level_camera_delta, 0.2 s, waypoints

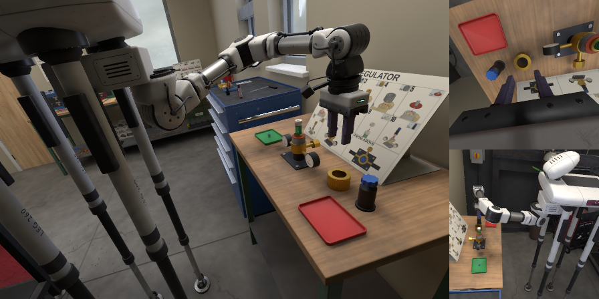R 259 271 503, 0 100 0, -22 0 98, 41. Base. Camera 1282, -8 46 89, 99 17 0

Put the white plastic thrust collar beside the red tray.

R470479592500500501500 B500500500
